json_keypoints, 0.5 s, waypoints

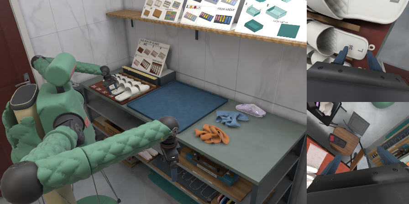R 492 -552 275, 0 0 -100, 0 100 0, 110. L 350 735 57, 22 13 -97, -84 -47 -26, 57. Base. Camera 296 -1325 1043, 17 86 -49, 97 -23 -8
{"right": {"points": [491.9, -552.6, 394.8, 491.5, -617.5, 274.7, 491.6, -487.5, 274.8]}, "left": {"points": [323.3, 719.2, 172.9, 317.7, 716.7, 47.0, 382.7, 753.0, 67.1]}, "base": [0.0, 0.0, 0.000]}

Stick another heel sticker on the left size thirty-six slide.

{"right": {"points": [490.8, -552.9, 395.1, 490.6, -617.7, 275.0, 490.7, -487.7, 275.2]}, "left": {"points": [320.8, 717.8, 146.9, 315.3, 715.2, 21.0, 380.3, 751.5, 41.1]}, "base": [-0.1, 0.0, 0.000]}
